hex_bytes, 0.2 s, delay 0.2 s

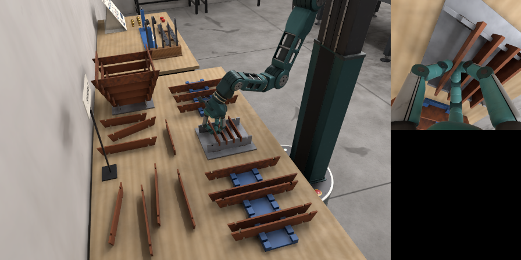R 50 789 991, -2 100 -1, 97 2 25, 4, tips 0 -15 153, 7 4 153, -7 4 152. Base. Camera 851, -3 62 78, 100 5 0

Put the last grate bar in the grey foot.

800800800800800800DF98007A77FD88984D803791840803800800800
